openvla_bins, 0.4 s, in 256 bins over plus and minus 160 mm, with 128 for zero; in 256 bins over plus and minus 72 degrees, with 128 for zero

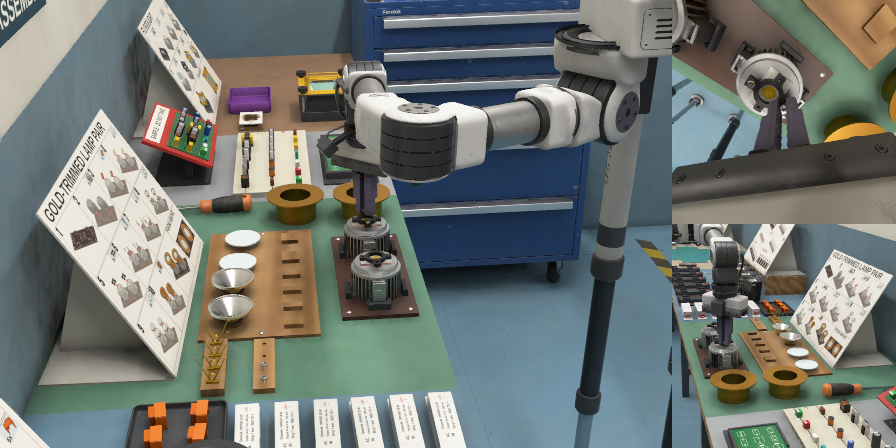R 51 -31 1571, 2 90 43, -81 -23 53, 8. Base. Camera 741, -2 -90 -43

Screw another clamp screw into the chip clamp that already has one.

128 128 128 130 210 167 0 128 128 128
